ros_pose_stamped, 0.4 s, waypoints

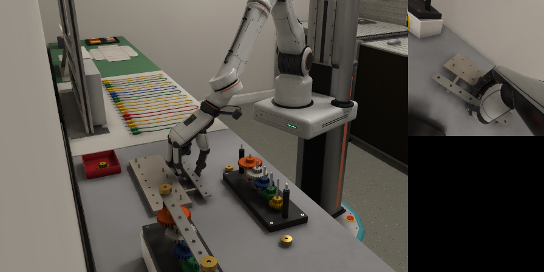R 697 137 826, 0 0 -100, 95 -31 0, 19, tips 22 44 176, 34 84 177, 9 84 177, -14 57 89, -30 56 80. Base. Camera 1369 1073 1452, -56 -72 -40, -78 63 -3
pose: {position: {x: 0.6966, y: 0.1374, z: 0.8263}, orientation: {x: -0.810, y: -0.587, z: 0.001, w: 0.002}}
gripper: {position: 0.0192}
thumb: {thumb_x: 0.0218, thumb_y: 0.0437, thumb_z: 0.1759}
index: {index_x: 0.0336, index_y: 0.0842, index_z: 0.1775}
middle: {middle_x: 0.0091, middle_y: 0.0842, middle_z: 0.1775}
ring: {ring_x: -0.0137, ring_y: 0.0568, ring_z: 0.0889}
little: {little_x: -0.0298, little_y: 0.0563, little_z: 0.0797}
base: {forward: 0.0000, left: 0.0000, turn_left: 0.000}

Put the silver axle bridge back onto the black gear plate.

pose: {position: {x: 0.6958, y: 0.1408, z: 0.8647}, orientation: {x: -0.810, y: -0.587, z: 0.000, w: 0.002}}
gripper: {position: 0.0047}
thumb: {thumb_x: 0.0226, thumb_y: 0.0567, thumb_z: 0.1724}
index: {index_x: 0.0325, index_y: 0.0777, index_z: 0.1755}
middle: {middle_x: 0.0087, middle_y: 0.0778, middle_z: 0.1750}
ring: {ring_x: -0.0137, ring_y: 0.0578, ring_z: 0.0834}
little: {little_x: -0.0298, little_y: 0.0575, little_z: 0.0754}
base: {forward: -0.0001, left: -0.0001, turn_left: 0.000}
